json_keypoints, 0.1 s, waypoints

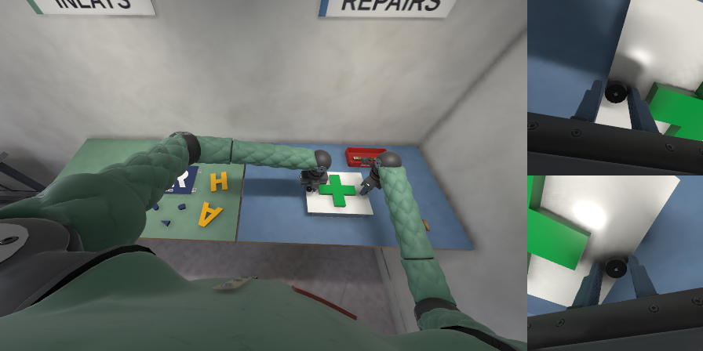R 701 -348 65, 1 0 -100, 77 -63 1, 37. L 653 -91 63, 0 1 -100, 24 -97 -1, 37. Base. Camera 135 13 858, 56 13 -82, 22 -98 0
{"right": {"points": [700.7, -347.4, 185.4, 679.2, -329.6, 65.2, 723.5, -365.8, 65.5]}, "left": {"points": [653.2, -91.5, 182.9, 659.7, -118.4, 62.7, 646.0, -62.9, 63.1]}, "base": [0.0, 0.0, 0.000]}

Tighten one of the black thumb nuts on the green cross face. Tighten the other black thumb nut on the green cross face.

{"right": {"points": [701.5, -347.6, 185.6, 679.9, -330.0, 65.4, 724.6, -365.8, 65.8]}, "left": {"points": [655.0, -92.0, 184.3, 661.8, -119.0, 64.1, 647.6, -63.6, 64.5]}, "base": [0.1, 0.6, 0.000]}
